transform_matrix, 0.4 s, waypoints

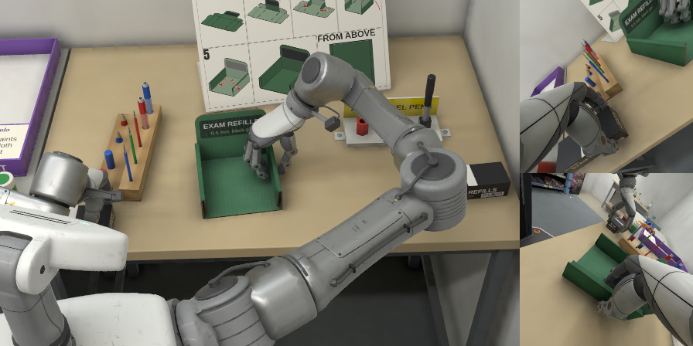R 554 -414 23, 0 -2 -100, 9 100 -2, 18, tips 16 34 134, 25 68 135, 7 68 135, -11 68 132. L 509 -66 27, -3 3 -100, -96 27 4, 52, tips 13 -15 134, 25 -83 135, 7 -83 135, -12 -82 132. Base. Camera -530 -152 1107, 70 -15 -70, -24 -97 -3
right matrix: -0.996 0.086 0.003 0.554 0.086 0.996 -0.017 -0.414 -0.004 -0.017 -1.000 0.023; gripper: 0.018; thumb: 0.016 0.034 0.134; index: 0.025 0.068 0.135; middle: 0.007 0.068 0.135; ring: -0.011 0.068 0.132
left matrix: -0.267 -0.963 -0.029 0.509 -0.963 0.266 0.034 -0.066 -0.025 0.037 -0.999 0.027; gripper: 0.052; thumb: 0.013 -0.015 0.134; index: 0.025 -0.083 0.135; middle: 0.007 -0.083 0.135; ring: -0.012 -0.082 0.132
base: 0.000 0.000 0.000

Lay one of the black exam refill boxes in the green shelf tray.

right matrix: -0.996 0.094 0.001 0.554 0.094 0.995 -0.017 -0.415 -0.003 -0.016 -1.000 0.032; gripper: 0.036; thumb: 0.015 0.024 0.134; index: 0.025 0.076 0.135; middle: 0.007 0.076 0.135; ring: -0.011 0.078 0.132
left matrix: -0.353 -0.935 -0.028 0.494 -0.935 0.352 0.037 -0.085 -0.025 0.039 -0.999 0.065; gripper: 0.037; thumb: 0.014 -0.037 0.130; index: 0.024 -0.071 0.133; middle: 0.006 -0.076 0.134; ring: -0.012 -0.079 0.131
